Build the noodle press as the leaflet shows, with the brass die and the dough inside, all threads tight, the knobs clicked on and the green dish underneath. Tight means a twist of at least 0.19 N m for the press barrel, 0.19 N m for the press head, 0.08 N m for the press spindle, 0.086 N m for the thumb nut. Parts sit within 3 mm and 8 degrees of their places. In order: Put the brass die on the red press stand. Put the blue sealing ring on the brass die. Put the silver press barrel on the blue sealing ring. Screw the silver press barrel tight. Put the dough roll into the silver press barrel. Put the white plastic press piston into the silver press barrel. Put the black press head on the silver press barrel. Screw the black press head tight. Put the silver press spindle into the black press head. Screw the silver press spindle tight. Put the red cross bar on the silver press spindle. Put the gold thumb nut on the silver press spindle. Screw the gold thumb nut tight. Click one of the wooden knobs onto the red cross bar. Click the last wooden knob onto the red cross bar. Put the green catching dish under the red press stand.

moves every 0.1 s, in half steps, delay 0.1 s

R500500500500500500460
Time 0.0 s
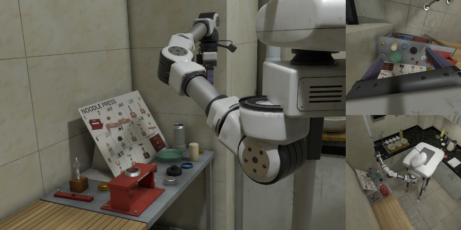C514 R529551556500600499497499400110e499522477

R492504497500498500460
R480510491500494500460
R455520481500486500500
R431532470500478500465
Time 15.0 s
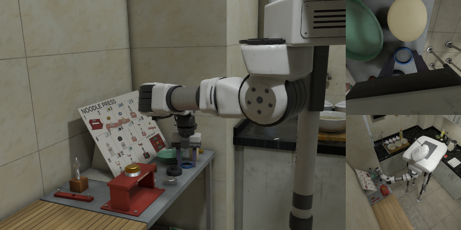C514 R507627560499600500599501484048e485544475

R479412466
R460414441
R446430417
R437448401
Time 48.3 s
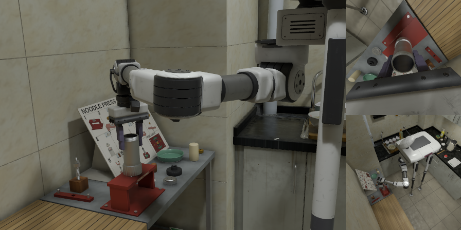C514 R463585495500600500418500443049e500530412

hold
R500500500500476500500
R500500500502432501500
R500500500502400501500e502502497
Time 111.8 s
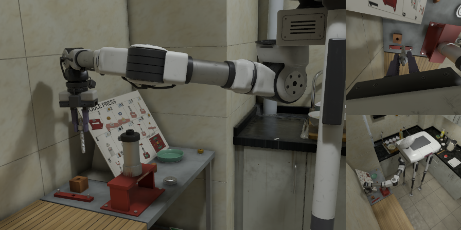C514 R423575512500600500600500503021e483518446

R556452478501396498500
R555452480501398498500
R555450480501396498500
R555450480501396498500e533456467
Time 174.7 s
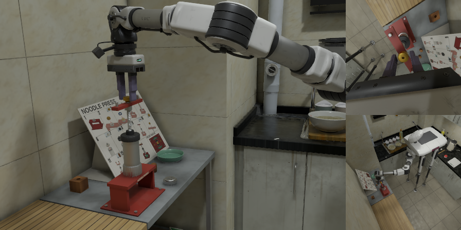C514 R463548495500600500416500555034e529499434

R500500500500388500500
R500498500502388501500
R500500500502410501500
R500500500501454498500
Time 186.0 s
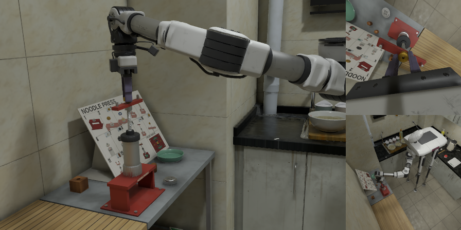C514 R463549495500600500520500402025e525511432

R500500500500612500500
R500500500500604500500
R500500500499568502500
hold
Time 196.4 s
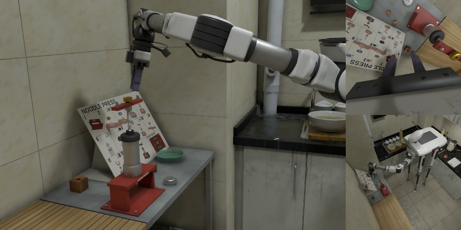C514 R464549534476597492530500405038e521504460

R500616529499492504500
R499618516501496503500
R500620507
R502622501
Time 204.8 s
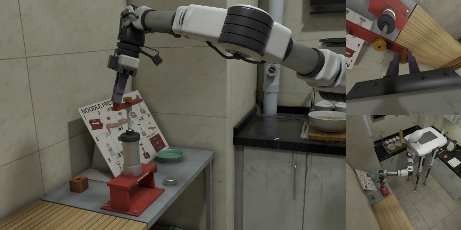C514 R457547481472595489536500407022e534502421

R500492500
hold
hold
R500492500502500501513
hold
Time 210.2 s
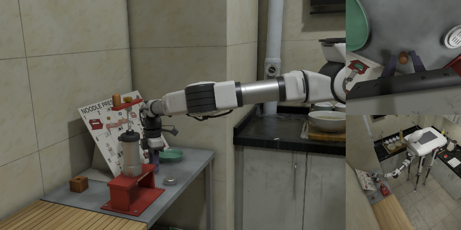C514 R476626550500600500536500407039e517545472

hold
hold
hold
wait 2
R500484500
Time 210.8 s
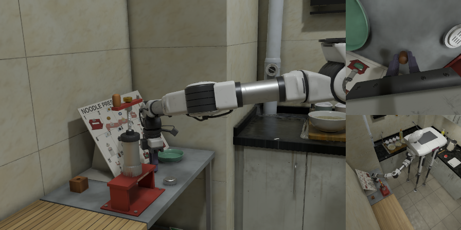C514 R476626550500600500536500407022e517545472

R500464500
R499430497
R501404496
R500386490
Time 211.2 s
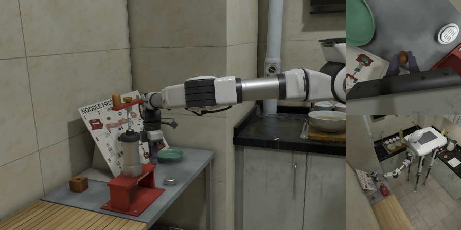C514 R476617549500600500536500407022e516541471

R497382483
R495380475
R494380469
R493384461
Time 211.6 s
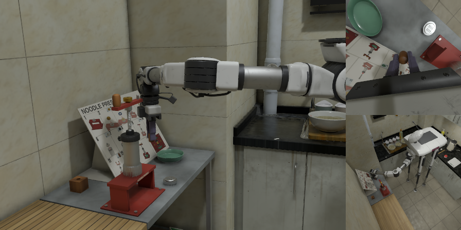C514 R475592545499600500536500407022e516528466

R492386456
R489390449
R488392443
R488398436
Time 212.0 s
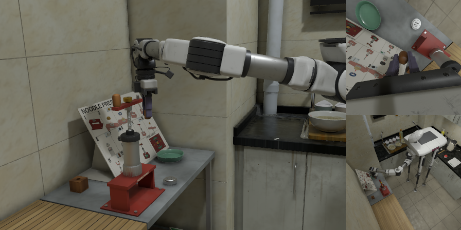C514 R473568536500600500536500407022e518516459

R486400432
R485400429
R487402430
R487408430
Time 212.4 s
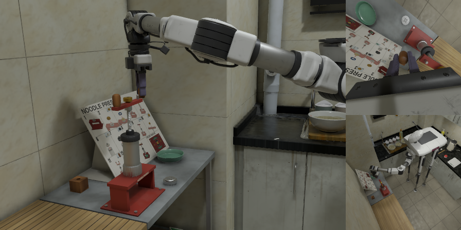C514 R470547521500600500536500407022e522506450

R486424435
R491466457
R496508481
R499520497
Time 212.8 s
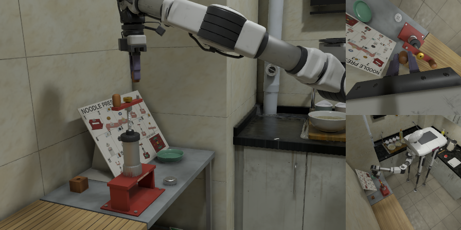C514 R468535510500600500536500407022e525500445

R498512499
hold
hold
hold
R502512494
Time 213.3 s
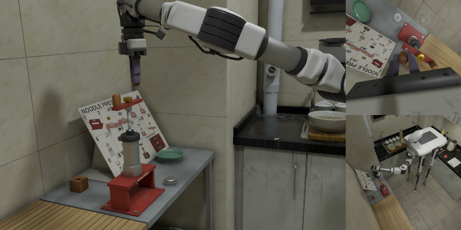C514 R468537510500600500536500407022e525501444

R505524489
R505528489
R503524492
R501520496
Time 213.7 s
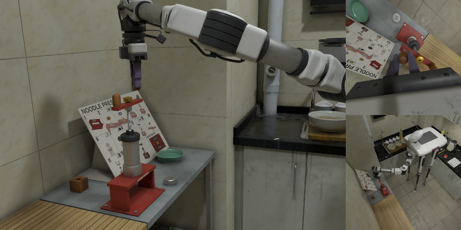C514 R469541508500600500536500407022e525502441

R501518498
R500516500
R500514500
R500508500
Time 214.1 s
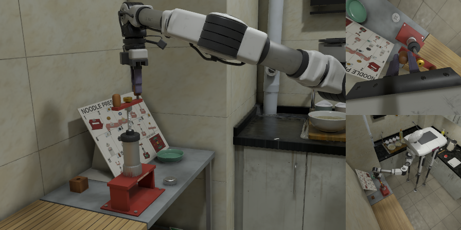C514 R469545508500600500536500407022e525504439

hold
hold
R500504500
R499510502
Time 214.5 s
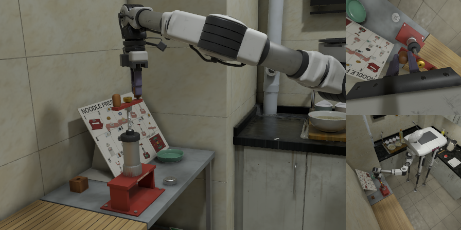C514 R469546508500600500536500407022e525505439

R500514500
R500514500
R500516500
R500520500
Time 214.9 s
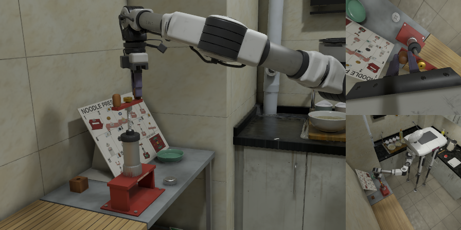C514 R469548508499600500536500407022e525505439

hold
hold
R498514499
R498506499
R498500499
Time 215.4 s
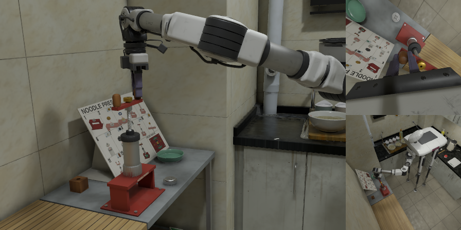C514 R469548508499600500536500407022e525505439

R500494500
R500492500
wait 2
R500492500500500500513
hold
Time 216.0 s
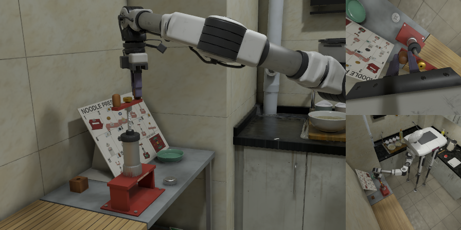C514 R469548508500600500536500407022e525505439

hold
hold
hold
R500504500
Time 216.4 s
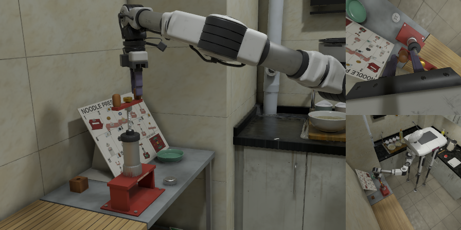C514 R469546508500600500536500407035e525505439

hold
hold
hold
R500484500
R500464500
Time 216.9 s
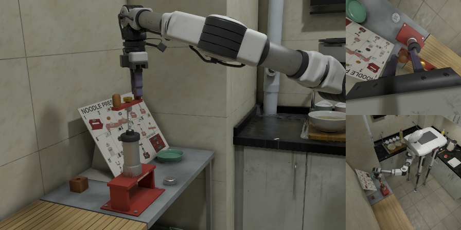C514 R469547508500600500536500407035e525505439

R501430506500496500500
R504416512498486499489
R512448540497456498500
R519500564493424495500
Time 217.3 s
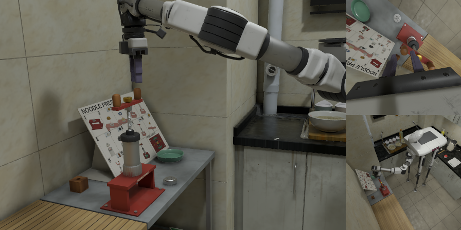C514 R469535509500600500540500408035e526499443

R522548581491406492500
R524572585494404491500
R524584585495402489500
R523584586498402489500
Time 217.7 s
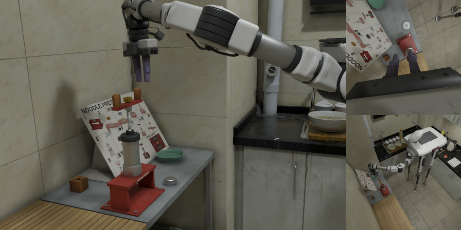C514 R474541524507600496585492447024e523500456

R524582589500402490500
R524582589501402491500
R524582589502402489500
R522584588505404489500
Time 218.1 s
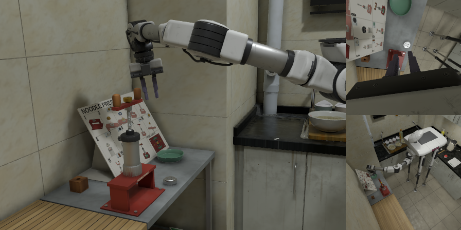C514 R479558542515599502598485515024e520507466

R519590581507410490500
R515598573507420493500
R511606561508434496500
R509610550507446497500
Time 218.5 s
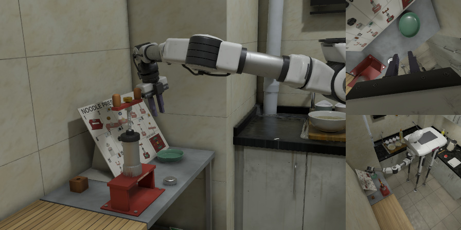C514 R483577559516597515568478569024e518516472

R507616536506460499500
R505618525506470499500
R501616516503482499500
R500608507502490501500
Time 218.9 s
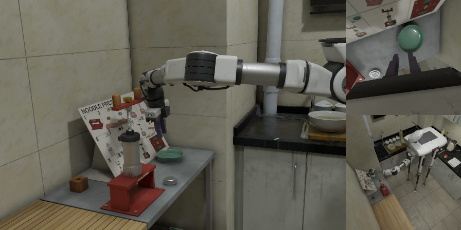C514 R484598567512597522545474585024e517527475

R501580503
R500550500
R500522500
R498510499
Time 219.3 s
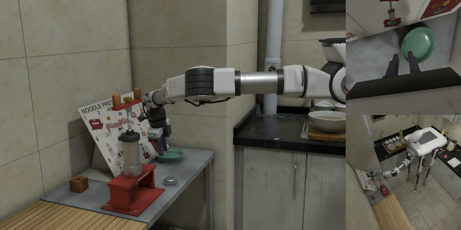C514 R485618569511596524539473588024e517536477

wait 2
R500500500
hold
R500502500
R504512501
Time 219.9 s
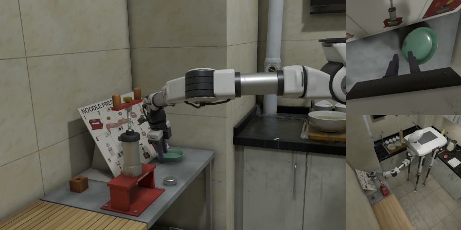C514 R485619569511596524539473588024e517536477

R506526502
R508534506
R505532506
R504520505
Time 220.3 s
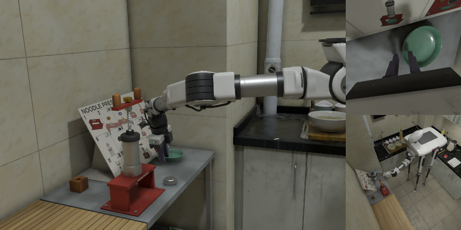C514 R486625569511596524539473588024e517539478

hold
hold
R500500500500500500476
hold
hold
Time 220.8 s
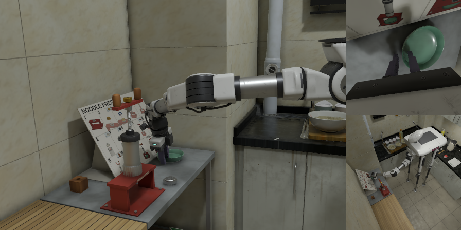C514 R486626570511596524539473588024e517540479

hold
hold
hold
hold
hold
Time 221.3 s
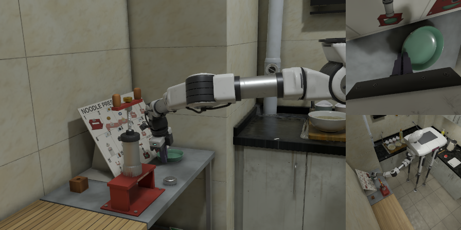C514 R486626570511596525539473588002e517540479

R500484500
R502464497500498500500
R510434485500492500500
R522416464500486500500
R540428435501476498500
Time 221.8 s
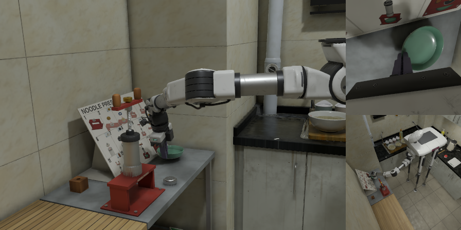C514 R487620569510596524537474589002e517535476

R554458411501466498500
R561482397501460498500
R564492393499460497500
R566496393499460497500
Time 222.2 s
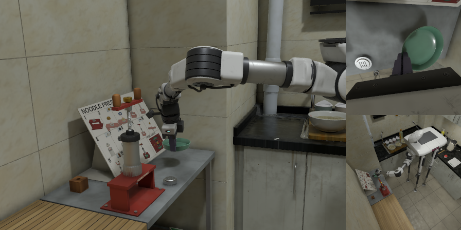C514 R497609552504596527517473595002e518520455

R566498393499458497500e535444407
R561498389500456500500e540462403
R557496386500454500500e544490390
R542494383501448498500e553496388
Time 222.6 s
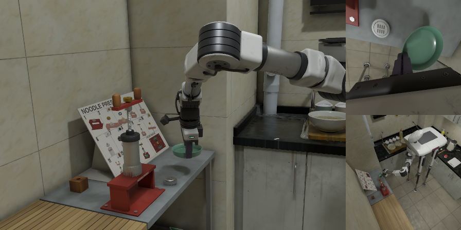C514 R510608530496596526488473596002e525509436

R521494378501442498500e561512387
R494496375498434499500e566512393
R473494377500430500500
R453494381500426500500
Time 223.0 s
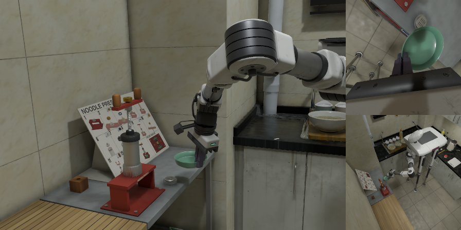C514 R515607505486596523450473582002e537510412

R444500387500428500500e557512438
R450528407500440500500e537548450
R463556431500456500500e517564465
R480560462500476500500e501550484
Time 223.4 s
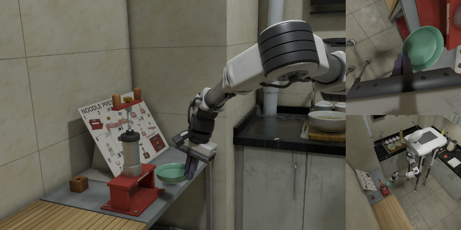C514 R505608482477596514417473548002e549513398

R491544484
R498524499
R500510500
R500502500500500500500
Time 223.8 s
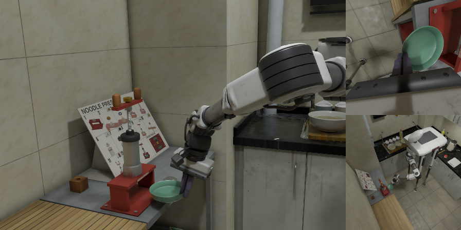C514 R503618477476596511412473539002e549521396

R500500500
hold
hold
R484502509499500504500
R467508516502500508500
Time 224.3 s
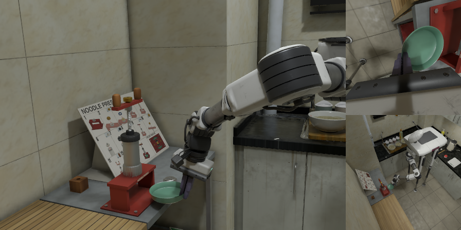C514 R503619477476596511412474539002e548521396

R449512525505500511500
R434514530505500513500
R431514530505500513500e470526526
R435512528504500512500
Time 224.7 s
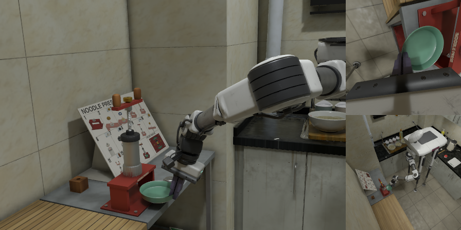C514 R493621482470594513414467539002e544526400

R440508527504500512500
R447506524505500511500
R455504520506500509500
R465502515504500508500
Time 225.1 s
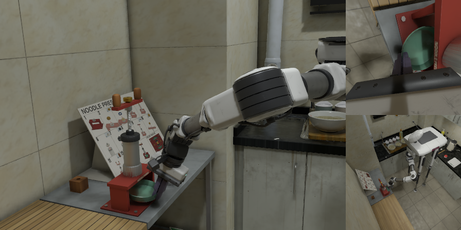C514 R482623487463592515416460538002e539531405

R479500510
R491500503
R497500501
hold
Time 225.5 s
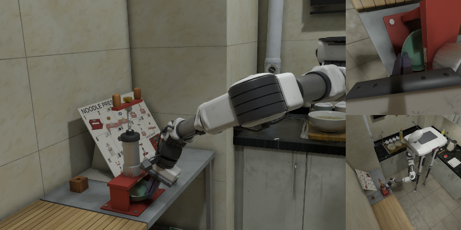C514 R475624490460590517418456537002e537534406

hold
hold
R500502500
R499508502500500500511
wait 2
